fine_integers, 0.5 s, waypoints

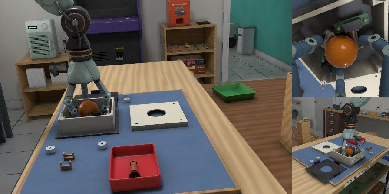R 454 32 54, 0 0 -100, 75 67 0, 69, tips 0 -43 146, 37 22 146, -37 21 147. Base. Camera 583 -799 388, 4 94 -35, 100 -7 -6
45448,3159,5406,12828,28668,74,6887,0,-4251,14641,3702,2158,14648,-3654,2059,14652,0,0,0

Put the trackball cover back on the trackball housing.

45460,3153,8006,12827,28667,76,7043,0,-4335,14643,3723,2214,14649,-3769,2134,14653,-11,-17,1
